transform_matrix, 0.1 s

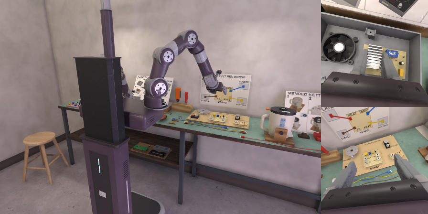R 528 -430 291, 84 -12 -53, -14 -99 0, 94. L 625 319 50, 65 1 -76, 1 -100 0, 35. Base. Camera -793 -641 575, 86 43 -29, 44 -90 -1
right matrix: 0.521 -0.136 0.843 0.528 -0.073 -0.991 -0.115 -0.430 0.851 -0.001 -0.526 0.291; gripper: 0.094
left matrix: 0.763 0.014 0.646 0.625 0.010 -1.000 0.010 0.319 0.646 -0.001 -0.764 0.050; gripper: 0.035
base: 0.000 0.000 0.000

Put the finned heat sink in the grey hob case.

right matrix: 0.520 -0.136 0.843 0.528 -0.073 -0.991 -0.115 -0.430 0.851 -0.001 -0.525 0.291
left matrix: 0.763 0.014 0.646 0.625 0.010 -1.000 0.010 0.319 0.646 -0.001 -0.764 0.049; gripper: 0.025
